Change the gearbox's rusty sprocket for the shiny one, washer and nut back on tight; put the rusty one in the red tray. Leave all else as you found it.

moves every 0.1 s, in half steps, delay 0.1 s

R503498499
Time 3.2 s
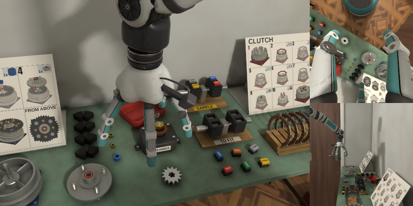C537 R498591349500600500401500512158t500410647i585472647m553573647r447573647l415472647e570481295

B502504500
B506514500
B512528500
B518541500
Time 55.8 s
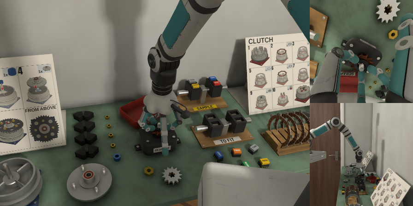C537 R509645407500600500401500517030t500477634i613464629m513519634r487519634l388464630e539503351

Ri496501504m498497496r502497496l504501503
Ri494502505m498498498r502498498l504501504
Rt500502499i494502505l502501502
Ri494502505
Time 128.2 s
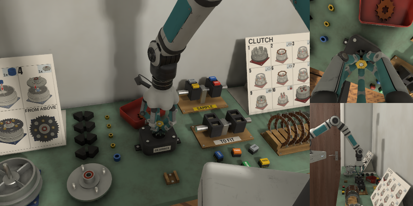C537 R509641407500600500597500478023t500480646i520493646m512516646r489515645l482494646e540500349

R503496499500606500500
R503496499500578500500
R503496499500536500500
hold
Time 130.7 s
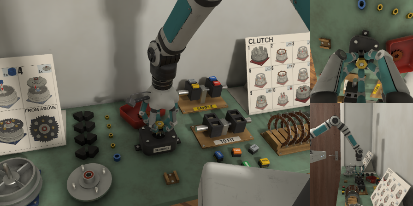C537 R509641407500600500535500594036t500474647i525491646m515521647r485521646l475492647e540500349

R501498498500394500500l500499500
R501498498500394500500
R503498499500394500500
R503498497500394500500
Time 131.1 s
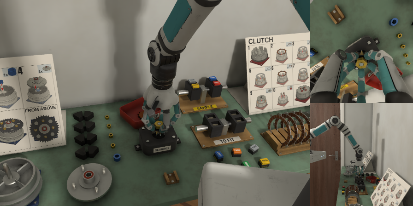C537 R509641407500600500458500591036t500474647i525492647m515521647r485521646l475492647e540500349

R502498496500394500500
R501496498500394500500
R501498498500394500500
R501498498502394501500
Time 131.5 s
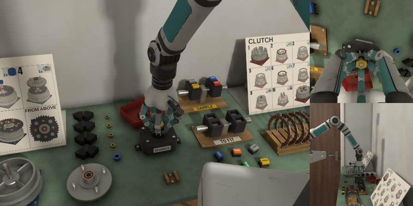C537 R509641407500600500406500534036t500474647i525492647m515521647r485521646l475492647e540500349

R501498498502394501500
R503496497500394500500
R503498497500394500500
R501498498500394500500
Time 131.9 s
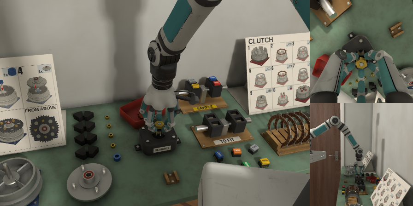C537 R509641407500600500410500457036t500474647i525492647m515521647r485521646l475492647e540500349

R501498498500394500500
R501498498500394500500
R503498497500394500500
R503498497502394501500
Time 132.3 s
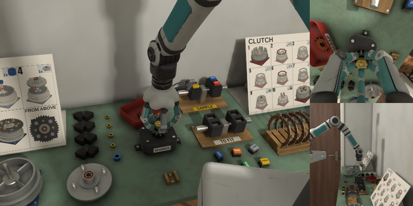C537 R509641407500600500466500406036t500474647i525492647m515521647r485521646l475492647e540500349

R501496498502406501500
R501496498500446500500
hold
hold
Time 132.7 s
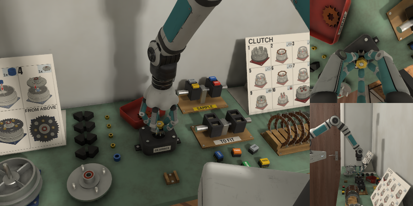C537 R509640407500600500528500404036t500474647i525492647m515521647r485521646l475492647e540500349

Rt500501500i498500500m499499500l501501500
Rt500504500i495501500m497496500r502497500l504502500
R501498498500504500500t500505500i494502500m497495500r503496500l505502500
R501498498500506500500t500505500i494502500m497495500l505502500
R503498497500512500500t500505500i495502499m496495499r503496500l506502499
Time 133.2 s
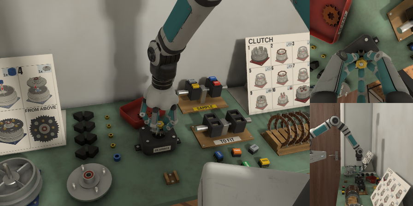C537 R509641407500600500528500404030t500477647i521493647m513518647r486519647l478493647e540500349

R503498497500524500500t500500499i498501499m499499499r503496500l501500499
R502498496500558500500t500505497i492503496m495494496r504495497l508502496
R501498498500588500500t500508495i487505493m492490493r507490493l514504492
R503498499502602501500t500511495i485505492m491489493r507489492l516504492
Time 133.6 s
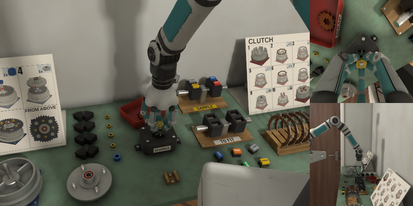C537 R509641407500600500505500400025t500479647i519493647m512516647r488517647l479494647e540500349

R503498499502606501500t500512494i483506490m490487491r508487491l518505490
R501496498500606500500t500512494i482506489m489486490r509485490l520505489
R501496498500606500500
R501496498500606500500
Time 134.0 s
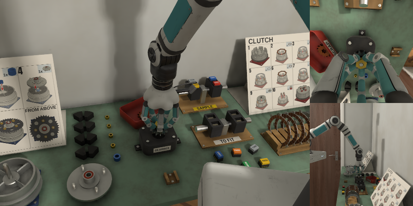C537 R509641407500600500434500425023t500481646i518494647m511515646r489517646l480494647e540500349

R501496498500606500500r508484490
R503496499500606500500
R503496499500606500500
R503496499500606500500
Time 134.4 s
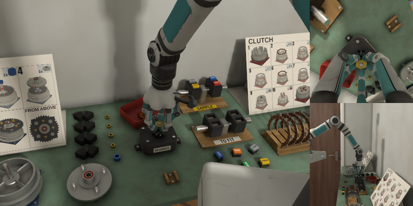C537 R509641407500600500400500493023t500481646i518494647m511515646r489517646l480494647e540500349

R503496499502606501500
R503496499502606501500
R503496499500606500500
R503496499500606500500
